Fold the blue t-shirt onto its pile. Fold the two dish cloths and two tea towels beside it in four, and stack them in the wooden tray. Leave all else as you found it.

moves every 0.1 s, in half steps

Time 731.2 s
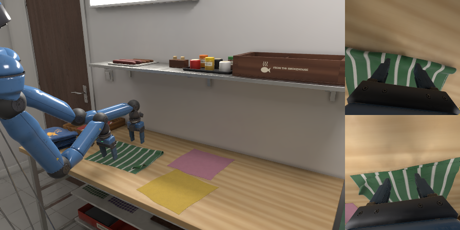C517 R413666596509598517412500548064e375639519 L443667652504600507587500451065e370612610

hold
hold
hold
hold
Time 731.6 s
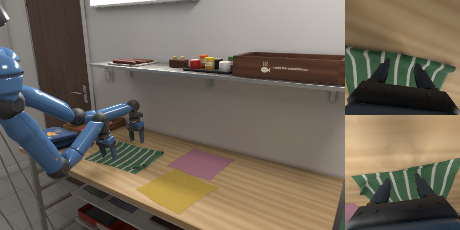C517 R412666595509598517412500548064e375639518 L443666651504600507587499451065e370612610

R501504503 L499504502
R499510504 L496508502
R498514506500498500500 L495514504
R497518508 L495518504
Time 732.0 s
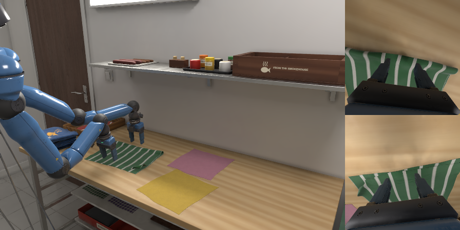C517 R412668597509598517412500547064e375639519 L442668652505600507587499451065e369612610

R499522509499498497500 L492522504
R499526509499496497500 L492524504
R499524509 L495522504500498500500
R498520506500498500500 L498520503
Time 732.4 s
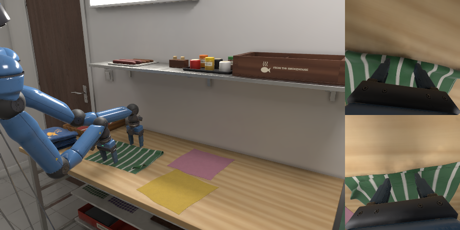C517 R412673599510598517411501546064e375639519 L441673653504600507587499451065e368613610

R499516502 L498516503
R500514500500498500500 L497514501
R500514500 L500512500
R500512500 L500510500
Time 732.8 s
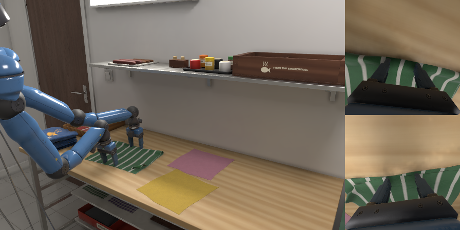C517 R412677599510598517410501544064e375639518 L441677653504600507588500452065e368613611

R500508500 L500508500
R500508500 L500508500500500500497
L500508500500500500496
L500510500500500500509
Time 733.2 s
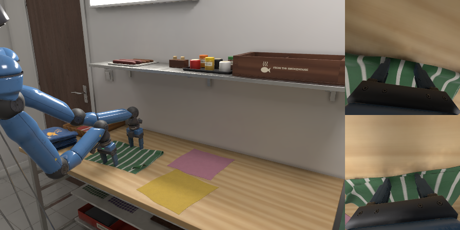C517 R412677599510598517410501544064e375639518 L441677653504600507588500452065e369612611

hold
hold
hold
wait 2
R500510500500500500495 L498510499500500500496
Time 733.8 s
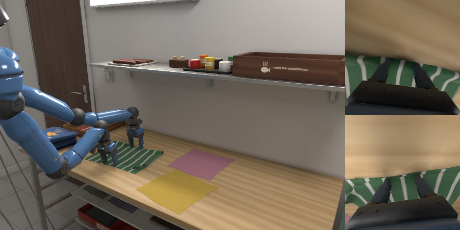C517 R412677599510598517410501544064e375639518 L441677653504600507588500452063e369612611

hold
hold
L500510500
hold
hold
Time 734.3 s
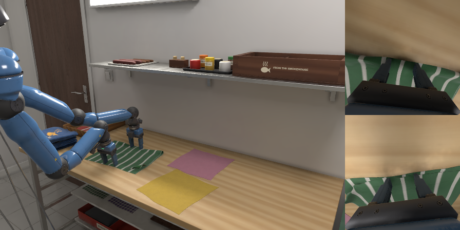C517 R412677599510598518410501544060e374639518 L441677653504600508588500452060e369613611

R501510498497500501496 L500510500498500499496
R504510498 L501510498
R504508498500500500495 L504510498499500502495
R507508497
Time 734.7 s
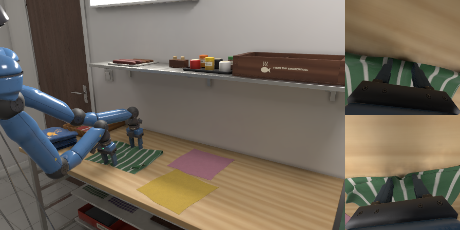C517 R412677599510598517410502544051e375639518 L441677653504600507588500452051e369612611

R507508497500500500496 L505510496500500500496
R508508496 L505508496
R507508497498500499496 L505510496498500499496
R507508497 L507510497
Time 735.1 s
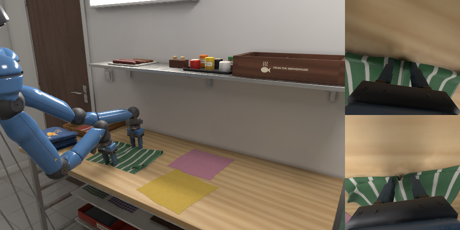C517 R413677599511598517410502544043e375639518 L442677652504600507588500452044e370611611

R505508496499500502496 L505510496500500500495
R507508497 L505510496
R507508497498500499496 L507510497500500500496
R507508497 L508508496
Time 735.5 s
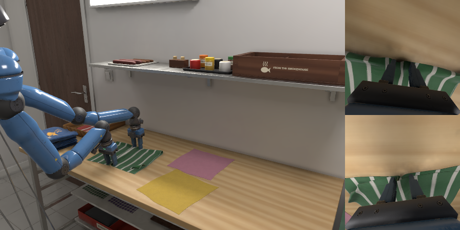C517 R414677598511598517410502544035e375639518 L443677652504600507588500452036e371610611

R505508496
R507508497 L505510496
L505510496
R504508498
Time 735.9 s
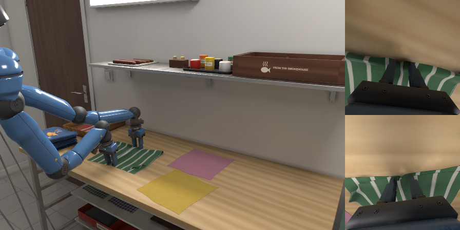C517 R415677598511598517410502544035e375639518 L444677652504600507588500452036e371609611

hold
hold
R504508498498502499496 L501508498498500499495
hold
R503508499500500500500
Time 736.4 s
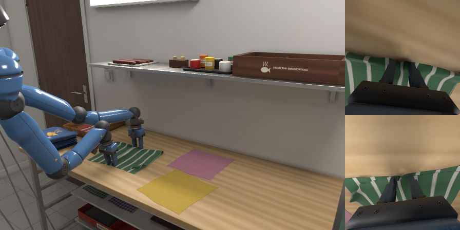C517 R415677598511598517411503545036e375639518 L444677652505600507588499452036e371610611

hold
hold
hold
R501508498498500499496 L502510497500500500496
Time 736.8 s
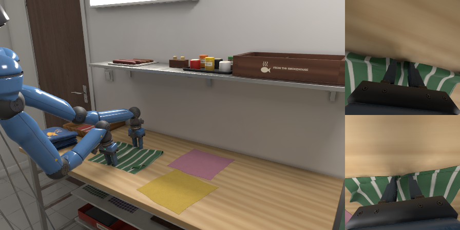C517 R415677598511598517411503545028e375639518 L444677652505600507588499452028e371610611

R504508498
R504510498500500500496 L505510496500500500495
R505510496 L505510496
R505510496497500501495 L505510496498500499496
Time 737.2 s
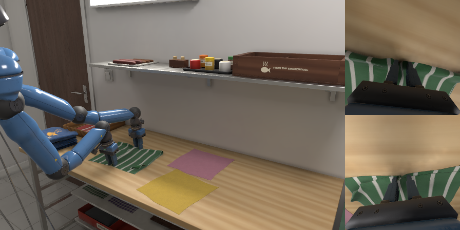C517 R415677597512598517411503545024e375639518 L444677651504600507588500452023e372609610

R507510497 L505510496
R507510497498500499495 L505510496500500500495
R508510496 L508510496
R508510496498500499494 L508510496500500500496
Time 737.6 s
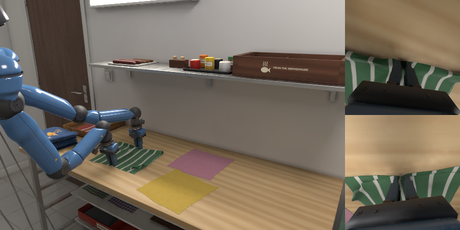C517 R416677597512598517411504545017e376639518 L445677651505600507588499452016e372608610

R508510496 L507508497
R508510496498500499494 L507510497498500499495
R508510496497500498500 L507510497
R508512496497500498495 L505510496498500499495
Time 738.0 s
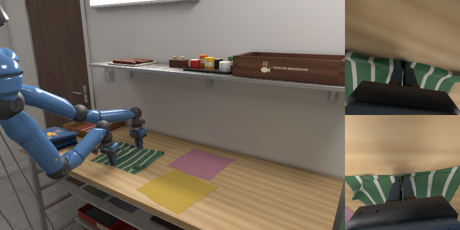C517 R417677597513598516410505544009e376639518 L446677650505600507588499452009e373607610

R508512496498500496495 L505510496500500500495
R508512496 L505510496500500500500
R506512494497500498500
L504510498
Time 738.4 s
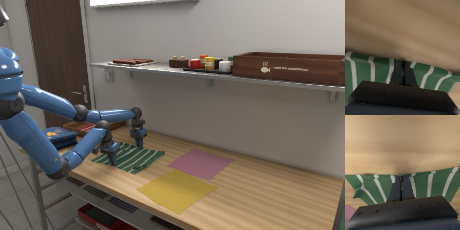C517 R418676596515598516411507544008e376639518 L447677650506600507588498452009e373607610

L503508499
R504512498
R504510498
L501506498
R502508497 L501504498
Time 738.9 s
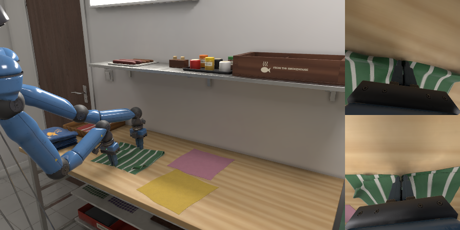C517 R418676596515598515411507544008e376639518 L447677649506600507588498452008e373607610

hold
R504508498 L500506500
L500504500
R503506499
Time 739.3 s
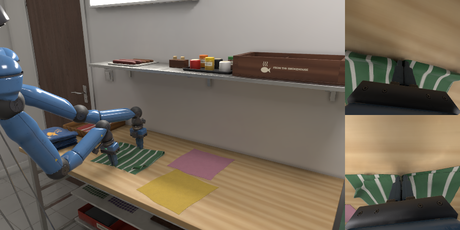C517 R418676596515598515411507544008e376639518 L447676649506600507588498452006e373607610

L499506502
R501506498
hold
L499508502499500502490
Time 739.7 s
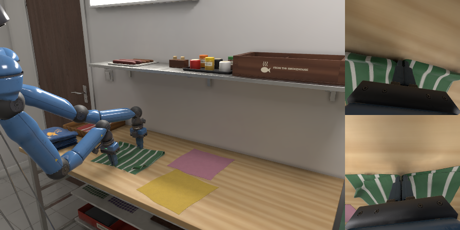C517 R418676596515598515411507544007e376639518 L447676649506600507588498452005e373607610

hold
hold
hold
hold
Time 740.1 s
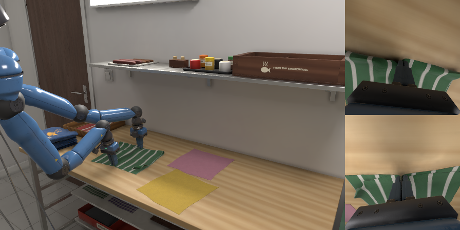C517 R418676596515598515411507544007e376639518 L447676649506600507588498452002e373607610

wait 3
R503502499 L497506501
R503494499e500486500 L497496501e498490499
R500480500e500472500 L497482501e500472500
R500466500e500462500 L499466502e500460500
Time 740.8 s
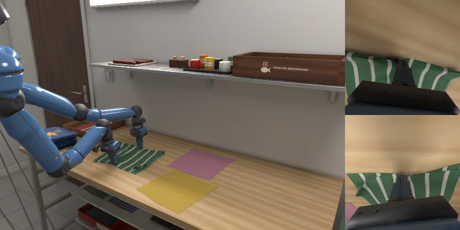C517 R418674596515598515411507544005e376636518 L447674650505600506588498452002e373604610

R498454499e501458503 L500452500e500462500
R499450497e501458503 L498448499e498464499
R498452499500500500490e501460503 L498454499e498464499
R500460500e500460500 L498462499e500462500
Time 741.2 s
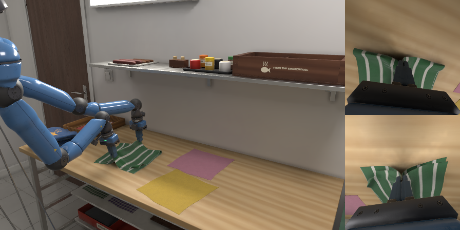C517 R418664596515598515411507544005e376627518 L447664650505600506588498452002e373596610

R500462500e500460500 L500464500e500460500
R500460500e500460500 L500462500e500460500
R500460500e500460500 L500458500e500462500
R500462500e500462500 L500462500e500462500
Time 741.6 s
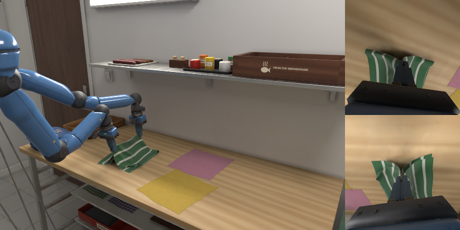C517 R418654596515598514411507544005e376618518 L447655650505600506588498452002e373587610

R498462499e500462500 L500462500e500462500
R498462499e500462500 L500462500e498462499
R500464500e500462500 L498464499e498462499
R500462500e500460500 L498462499e498462499
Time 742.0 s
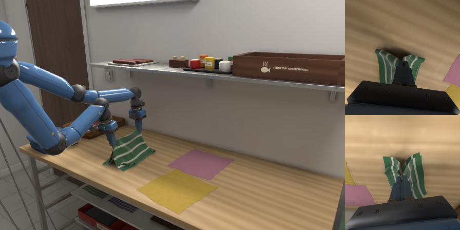C517 R418646596515598515411507544005e376610518 L447646650505600506588498452002e373579610

R500460500e500460500 L500460500e500460500
R498462499e500460500 L500460500e500460500
R498468499e498462499 L500468500e500460500
R500478500e499468497 L500480500e502464501
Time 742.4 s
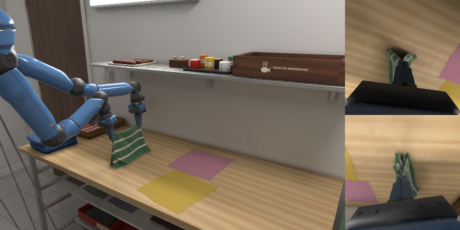C517 R418638596515598515411507544005e376601518 L447638650505600506588498452002e373569610

L500490500e500482500
hold
L500500500
hold
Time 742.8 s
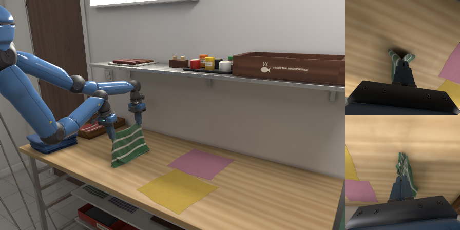C517 R418637596515598514411507544005e376599518 L447637650505600506588498452002e373567610

hold
R498498499
hold
hold
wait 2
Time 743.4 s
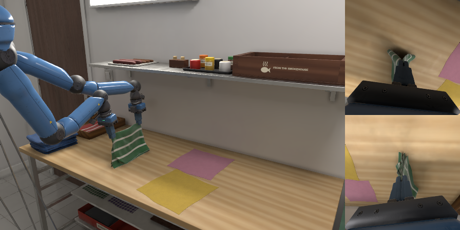C517 R418637596515598515411507544005e376599518 L447637650505600506588498452002e373567610

R500496500501502503500 L500498500499500494500
R501494498502504504500 L500498500498498492500
R501494498 L498498499498498492500
R501494498497500498500 L498494499501498491500
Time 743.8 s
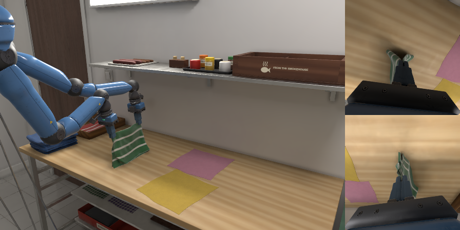C517 R419636596514598515411505546005e376599518 L447637650510599505588494453002e371571610

R504492498494498494500 L500492500501498491500
R507492497496496492500 L500492500501496488500
R511492495496494492500 L500492500501494488500
R511492495494494491500 L500492500501494488500
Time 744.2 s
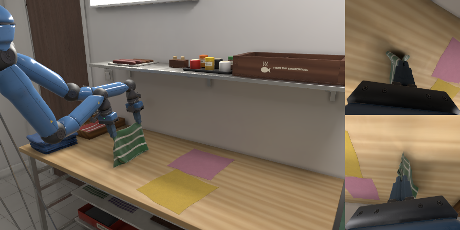C517 R421634595519597511411513543005e376599519 L447635650519598507589486456002e366577608

R512490493494494491500 L502490501501494488500
R512492493494494491500 L500492500501492488500
R516492494495492489500 L500494500501490488500
R518492495493492488500 L503492502500492486500
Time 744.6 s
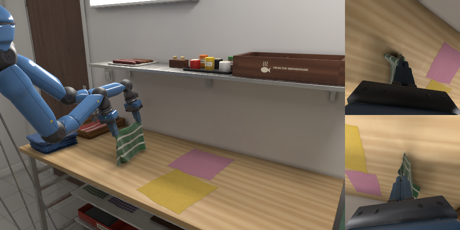C517 R423633594525596509410520538005e376598519 L447634650526596508590479461002e362582607

R522492496493492488500 L507492504500490486500
R528494497493490488500 L508492506499488487500
R534494499496488488500 L513494506499488487500
R539492502496488488500 L518494510500488486500
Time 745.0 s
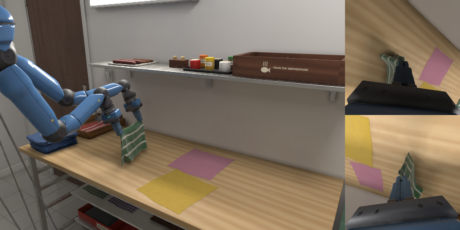C517 R431632594534594507409531529005e377598520 L450632651536593511590469470002e359584606

R547492503495488487500 L521492512500486486500
R550492505495486487500 L521492512500484486500
R554492505496484485500 L523492513501482484500
R559494506496484485500 L526494515501482484500
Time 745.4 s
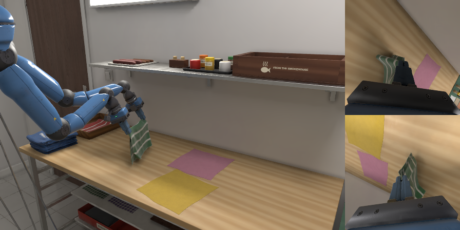C517 R443630595543590507410541518005e380596522 L455631654545588516589458481002e359585606

R564492509497484486500 L528494516501480484500
R569492513498482484500 L529492517501480484500
R573494513497480483500 L532492517501480484500
R576492515497480483500 L535492516501478484500
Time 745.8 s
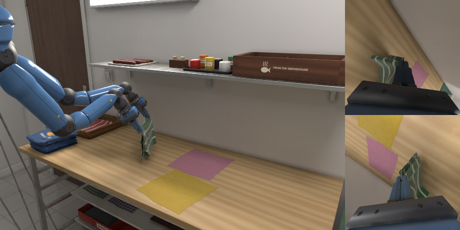C517 R458629598551585512414551504005e385593524 L462629658552582524585448495002e361583606

R580492518500480483500 L536494517504476483500
R580494518501480484500 L538494516504476483500
R572494515501480484500 L533494512503480485500
R560494514502482487500 L527494511502484487500
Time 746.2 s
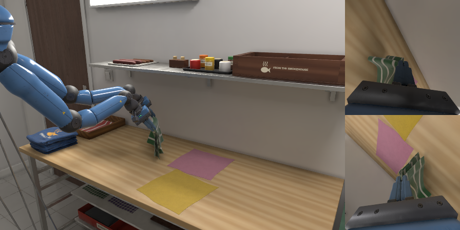C517 R474628601558579519420560493005e392589526 L469628661556576534579439506002e365580605

R547494513502488489500 L520494509501488491500
R532496510500492493500 L513496506502490494500
R517498504501496496500 L506498502
R503498499501498498500
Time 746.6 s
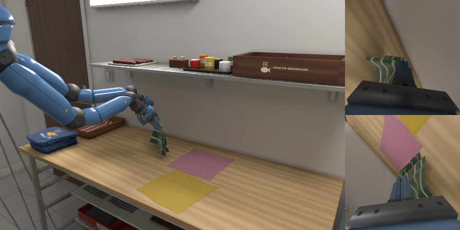C517 R481628603561576524424564488005e395587527 L473628662557573538575435511002e367577605

R498498499
hold
hold
hold
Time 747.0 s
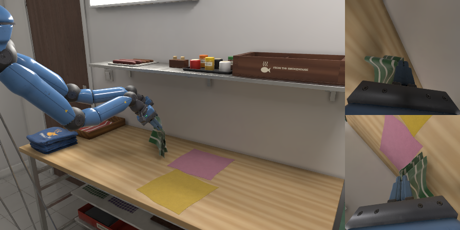C517 R481627603561576524424564488005e395587527 L472628662557573538575435511002e367577605

hold
B498501499
B495504497
B491510493
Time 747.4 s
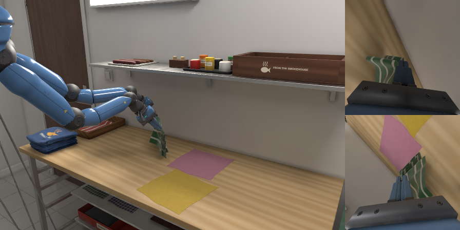C517 R481628602560576524424564488005e394587527 L472628662557573538576435510002e366577605

B486515489
B482520486
B478524484
B475528482
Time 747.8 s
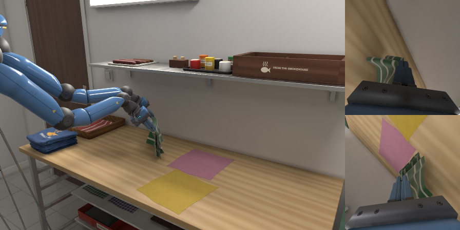C517 R472627599562576521424564492005e384587527 L466628658559573535576435507002e359577607

B472530479
B469533476
B467536474
B466538474
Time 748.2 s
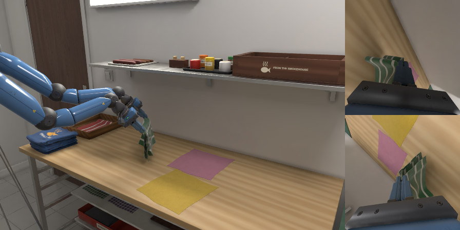C517 R460628594563576517423564497005e365587529 L458628654561573531576435502002e346577610

B465539473
B464540472
B464540472
B464540473
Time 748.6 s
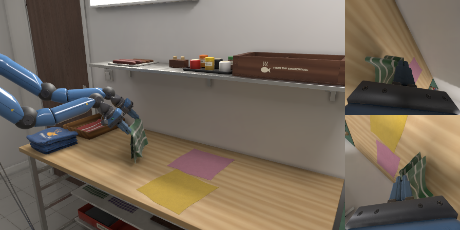C517 R441627589564576511423564504005e343587532 L444628649564573525576435495002e331577615

B465539473
B467537474
B469534476
B471531478
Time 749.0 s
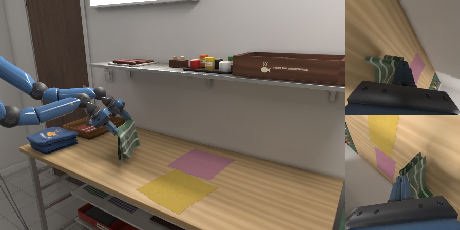C517 R425627586565576506424564510005e323587538 L433628646566573520575435489002e318577621

B474528480
B478524483
L502500499 B482520486
B486515489
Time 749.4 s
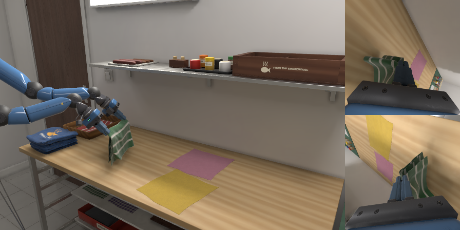C517 R415627585565576502425564514005e310587542 L427627644567573517575435485002e309577625

B490511492
B494506496
B497503498
B495503497
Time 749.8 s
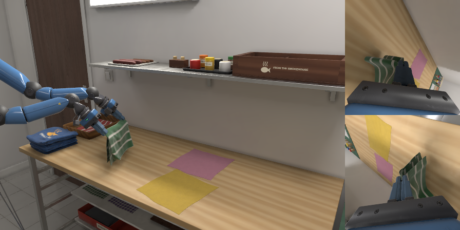C517 R413627585565576501425564515005e306587543 L425628643567573516574435484002e307577627

B490508493
B484513489
B478519485
B472523482
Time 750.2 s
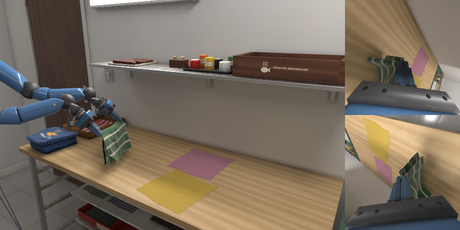C517 R405628582565576499425564518005e298587545 L420628640567573514574436481002e302577628

B468527479
B465529476
B462532474
B461534473
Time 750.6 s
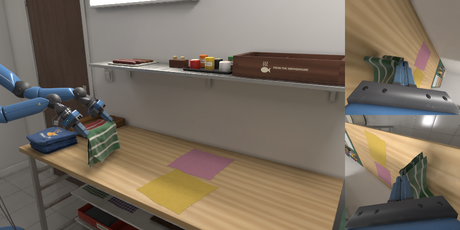C517 R388627580565576494427564523005e279587551 L407628637568573508572435476002e289577633

B460535472
B459535471
B458535471
B459534472
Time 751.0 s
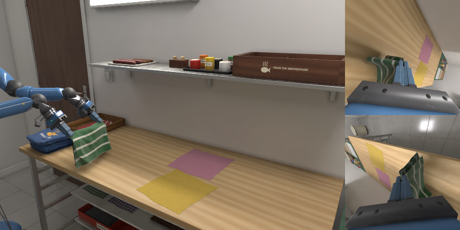C517 R370627579564576489429564529005e257587559 L394628634569573503570435470002e274577641

B462533473
B465530475
B468527478
B472523481
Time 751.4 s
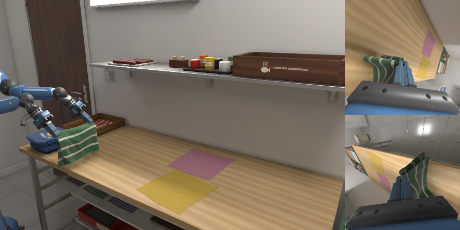C517 R351627580563576483432564535005e239587568 L379628633569573497567435464002e262577648

B477519484
B482515488
B488510492
B494505495
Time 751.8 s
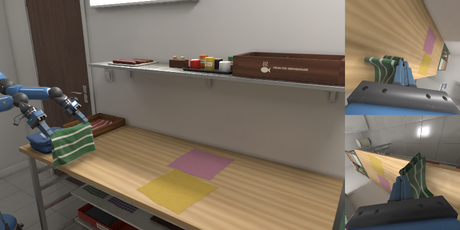C517 R344627580563576481433565537005e230587573 L373627632569573495566435462002e256577652

B498503498
B497508498
B494517497
B491527494
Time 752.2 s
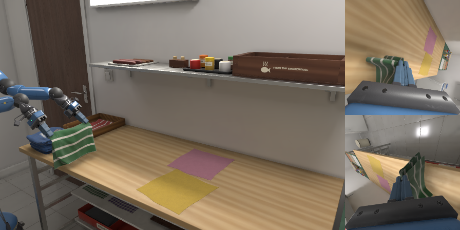C517 R344628582562576481433564538005e228587577 L374628634568573495566436461002e256577655

B489534493
B486540492
B485544491
B485547489
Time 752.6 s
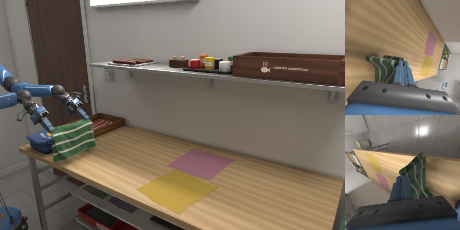C517 R339627598562576479434564539005e225587593 L370628649568573492565435460002e254577671

B485547489
B485545490
B486541491
B488537492
